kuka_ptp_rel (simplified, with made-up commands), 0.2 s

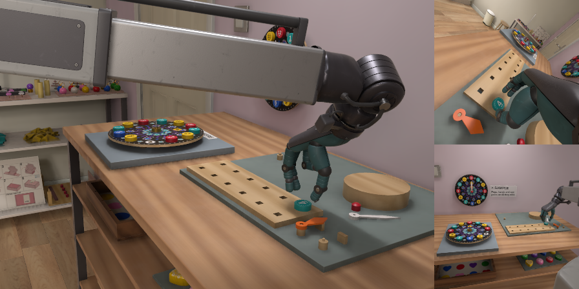R joints 27 82 262 33 -99 -116, 692 -217 58, 0 0 -100, 0 100 0, 39, tips 15 21 122, 23 74 123, 6 74 123, -9 32 78, -18 32 70. Torso joints 705. Base. Camera 137 -738 350, 55 79 -27, 82 -57 2

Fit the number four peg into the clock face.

PTP_REL {A1 -0.01, A2 -0.91, A3 2.1, A4 -0.08, A5 0.76, A6 -0.49}
GRIP(39.0)
